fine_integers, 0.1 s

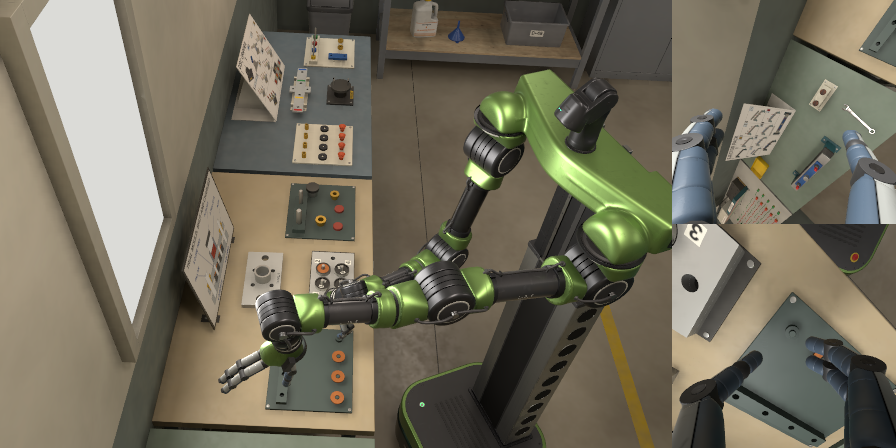R 527 -178 927, 0 0 -100, -38 92 0, 47, tips 0 -32 145, 12 32 147, -12 31 147. L 846 160 1351, 49 -4 -87, -87 -1 -49, 126, tips 0 75 145, 12 -74 147, -12 -74 147. Base. Camera 972 828 2561, -27 -63 -73, -93 35 4
52684,-17848,92725,6089,-30795,49,4673,0,-3240,14541,1152,3162,14701,-1152,3123,14680,84552,16014,135126,-19447,19459,-5493,12610,0,7519,14543,1152,-7409,14653,-1151,-7409,14653,0,0,0

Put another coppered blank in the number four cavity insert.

53879,-12302,91350,6099,-30847,11,4669,0,-3227,14543,1152,3186,14702,-1151,3133,14673,84571,16031,135125,-19448,19466,-5479,12610,0,7519,14542,1152,-7410,14652,-1151,-7410,14652,-3,-4,-3
